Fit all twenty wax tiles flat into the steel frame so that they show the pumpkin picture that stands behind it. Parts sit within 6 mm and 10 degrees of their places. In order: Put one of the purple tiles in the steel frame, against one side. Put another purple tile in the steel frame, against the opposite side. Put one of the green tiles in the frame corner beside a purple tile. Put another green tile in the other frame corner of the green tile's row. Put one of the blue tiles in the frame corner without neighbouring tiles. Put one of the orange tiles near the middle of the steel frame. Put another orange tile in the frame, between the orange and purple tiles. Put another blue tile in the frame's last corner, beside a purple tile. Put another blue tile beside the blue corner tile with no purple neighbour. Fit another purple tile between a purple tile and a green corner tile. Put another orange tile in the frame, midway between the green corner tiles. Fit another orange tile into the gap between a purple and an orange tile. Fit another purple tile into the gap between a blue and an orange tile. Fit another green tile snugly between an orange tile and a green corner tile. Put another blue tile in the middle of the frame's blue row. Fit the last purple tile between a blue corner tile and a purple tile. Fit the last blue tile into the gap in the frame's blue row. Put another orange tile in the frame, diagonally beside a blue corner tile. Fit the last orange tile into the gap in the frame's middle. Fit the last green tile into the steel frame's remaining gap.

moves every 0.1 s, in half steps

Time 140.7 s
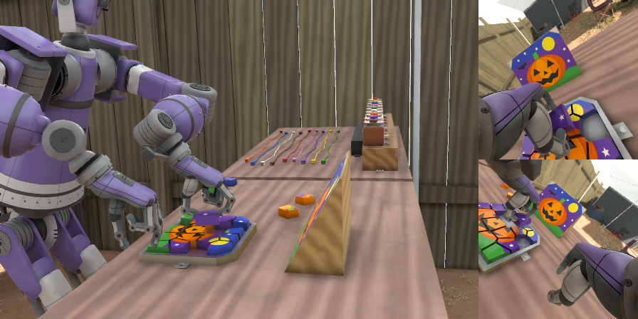C511 R446580467500600500600500505022t515521624i515573626m507544574r490540566e354502459 L474586513500600500401500511026t517481607i517425608m506455563r490458556e466531589

R483498463 L466524438498528500500e465528466
R492498482 L481530462500518500500e474528481
R498498493 L492528483e481530495
L497522497e487526501
L500506500498500500500
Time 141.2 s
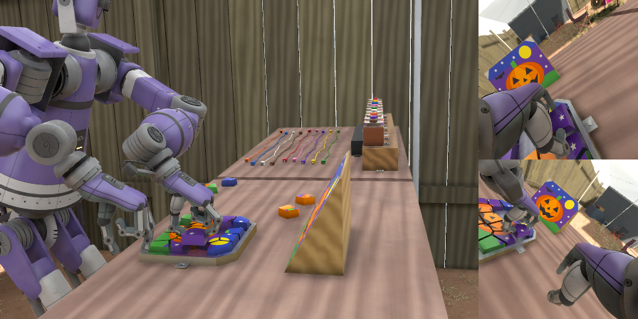C511 R444580462500600500600500505022t515521624i515573626m507544574r490540566e353501460 L469592504500600501403500525026t517481607i517425608m506455563r490458556e460538584

hold
L500500500
L500502500
L500508500
L501514502500500502500
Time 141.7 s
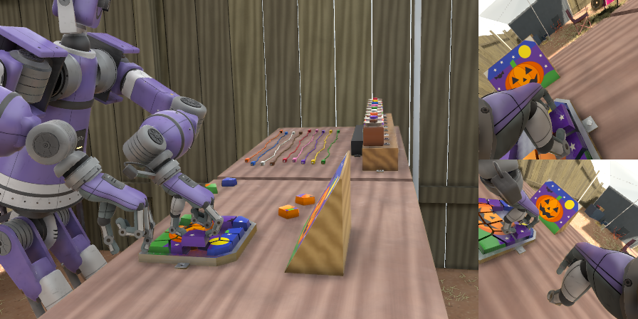C511 R444580462500600500600500505022t515521624i515573626m507544574r490540566e353501460 L469593504500600500403500525026t517481607i517425608m506455563r490458556e459539585

L502518500
L502518500
L500514500
L500510500t500492498i501509497r500499500
L500508500t500497499i500503499e493512502
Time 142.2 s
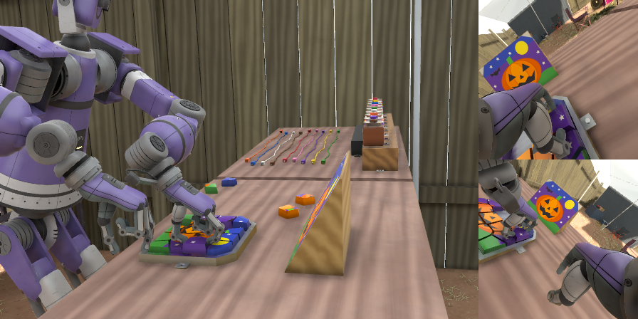C511 R444580462500600500600500505022t515521624i515573626m507544574r490540566e353501460 L470597504500600500403500525026t516481607i516426608m506455563r490457556e459541585

Lt500501500i500499500r500501500
Lt499501500i500498500r500501500
L500500500t499502501i500498500
Lt499503501i500498500
Lt501502500i500498500m500501504r500501503
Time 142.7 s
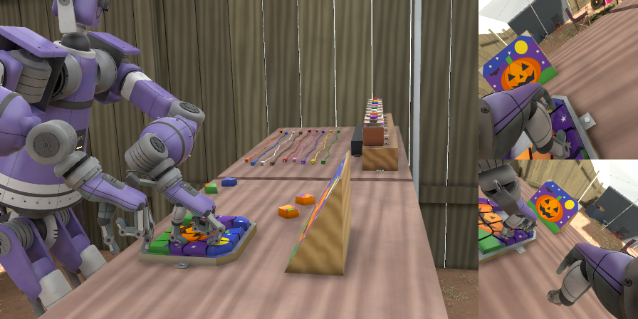C511 R444580462500600500600500505022t515521624i515573626m507544574r490540566e353501460 L470598504500600500403500525030t516484608i516423608m506456563r490458556e458542585

L500498502t499501500m500501506r500501505
L500482508
L503466519t500501500m500500504r500500504
L508464550500502500500t501500500m500500504r500501504
L510474583m500500504r500501504e547498576
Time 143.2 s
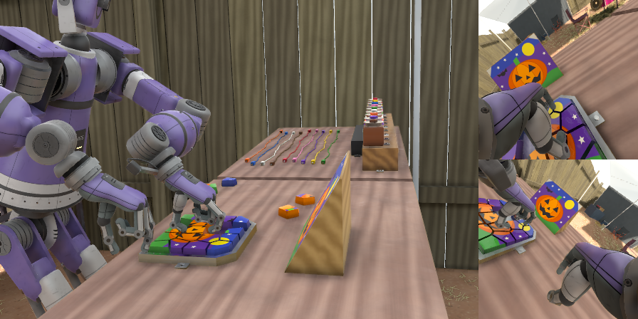C511 R444580462500600500600500505022t515521624i515573626m507544574r490540566e353501460 L470592511500600499403500526030t516484608i516422608m506457571r490460563e461541590

L513484613500502500500m500500503e552502602
L513494625500504500500r500500502e545502615
L514500632m500500501e536502627
L512500629502502500500e526498626
L513502633502502500500e518494633
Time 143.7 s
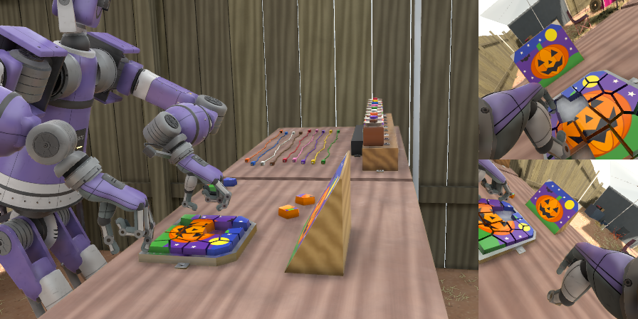C511 R444580462500600500600500505022t515521624i515573626m507544574r490540566e353501460 L473590543501600499404501528030t516484608i516422608m506457574r490460566e472541620

L513502633502504500500e507488636
L514500632502504500500e496480637
L513502633e482472642
L514502632501502502500e470466643
L514500630501504502500e456458641
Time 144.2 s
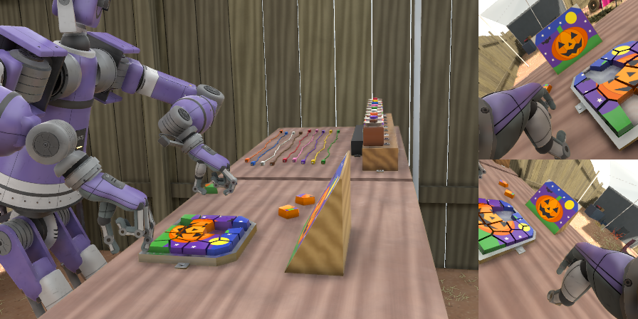C511 R444580462500600500600500505022t515521624i515573626m507544574r490540566e353501460 L477590577500600499405500531030t516484608i516422608m506457574r490460566e469536656

L514502632502504500500e442452640
L514500630500504500500e425446632
L513500627e413440622
L514500632500502500500
L514500632500502500500
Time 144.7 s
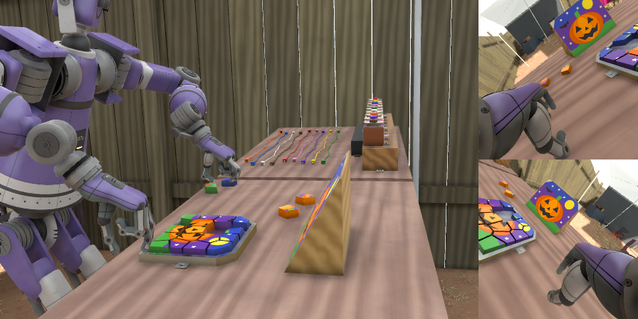C511 R444580462500600500600500505022t515521624i515573626m507544574r490540566e353501460 L480590610500600499406501534030t516484608i516422608m506457574r490460566e448521689

L514502632502504500500
L515500634
L513500627500502500500
L513502625500502500500
L513508613500504500500
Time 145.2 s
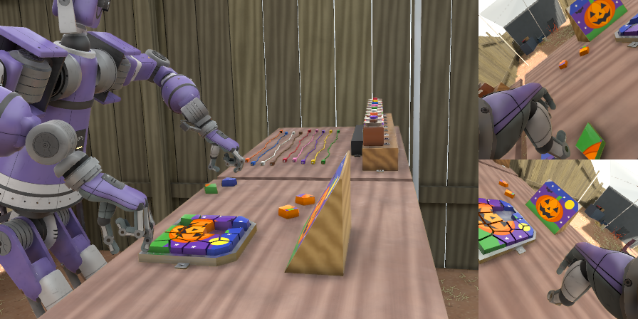C511 R444580462500600500600500505022t515521624i515573626m507544574r490540566e353501460 L483591644500600500407500537030t516484608i516422608m506457574r490460566e421505703

L511518594
L508528572
L505532547
L502530523
L500520506
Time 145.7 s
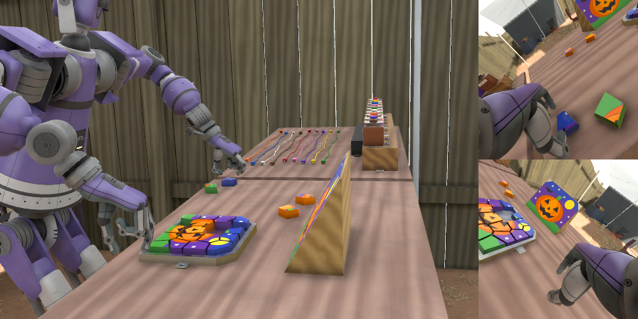C511 R444580462500600500600500505022t515521624i515573626m507544574r490540566e353501460 L484597658500600500407500538030t516484608i516422608m506457574r490460566e417502704

hold
hold
hold
L499504496500502500500
L496508491
L496514491
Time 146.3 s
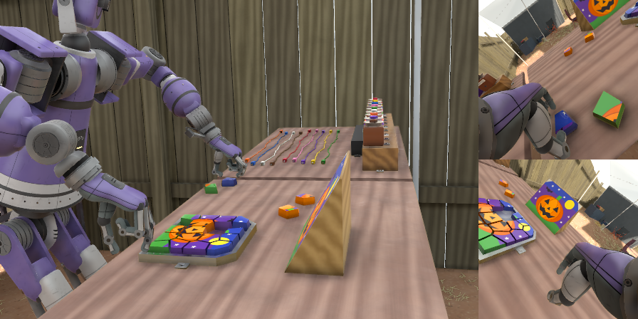C511 R444580462500600500600500505022t515521624i515573626m507544574r490540566e353501460 L484599657500600500408500538030t516484608i516422608m506457574r490460566e418503704

L498518493
L500516498
L502510500t500499499i500502500
Lt501493499i501508500
L498502500t501489499i501512500
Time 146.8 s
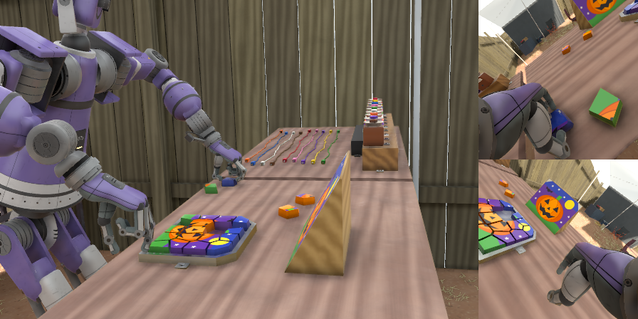C511 R444580462500600500600500505022t515521624i515573626m507544574r490540566e353501460 L484602656500600500408500538027t516482607i517425608m506457574r490460566e419505704

Lt501488500i501512500
L500502500t500497500i500502499
Lt500497498i501505497m500500498r500500498
Lt501493496i502509495m500500497r500500497
Lt501491497i502511496m500500497r500500497
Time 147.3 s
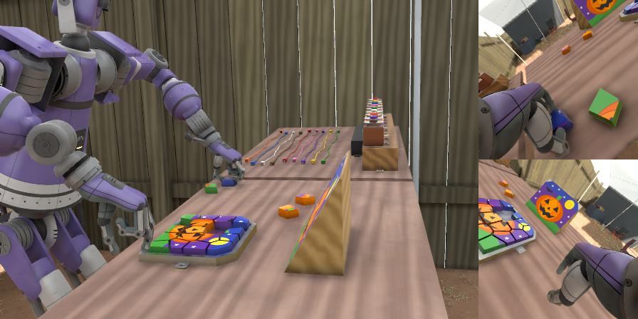C511 R444580462500600500600500505022t515521624i515573626m507544574r490540566e353501460 L484602656500600500408500538023t517480607i517428608m506457572r490460564e419505704

Li502512496m500500497r500500497
L500498500t500489497m500500497r500500497
L498480500m500500497r500500497
L499456496m500500497r500500497e474486506
L501434482
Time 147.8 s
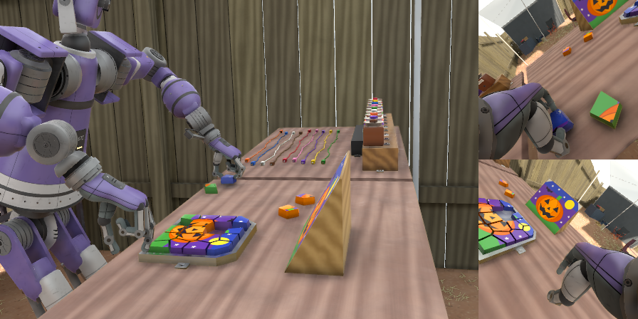C511 R444580462500600500600500505022t515521624i515573626m507544574r490540566e353501460 L483598656500600500408500538022t517480607i517428608m506457567r490460560e417503704

L503424455m500500497r500499497
L504442419500498500500
L506466386500494500500
L507486368500494500500m500499498r500499499
L508494362500494500500
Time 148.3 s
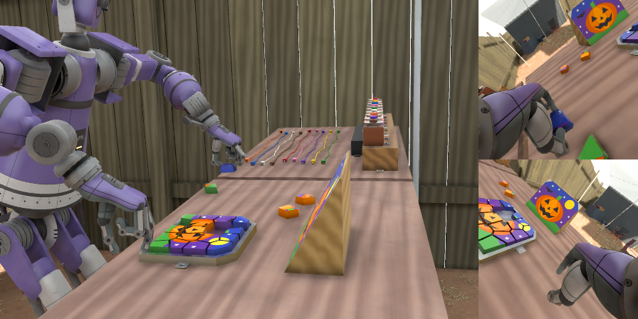C511 R444580462500600500600500505022t515521624i515573626m507544574r490540566e353501460 L485586633500600500407500536023t517480607i517428608m506456564r490459557e426508702

L507500366500494500500
L506500363m500499499r499498499
L505500365500496500500e617560406
L506500363500494500500e613556390
L505500365500494498500e599550379
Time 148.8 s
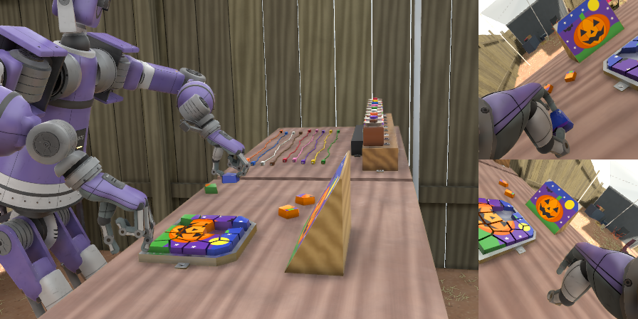C511 R444580462500600500600500505022t515521624i515573626m507544574r490540566e353501460 L487585599500600500405500531023t517480607i517428608m506455562r489456555e456523681

L505500365500494500500e585546369
L505498365498494500500e570538363
L505500367500496500500e554532363
L504500365500496498500e538526359
L505500367500496498500e525518360
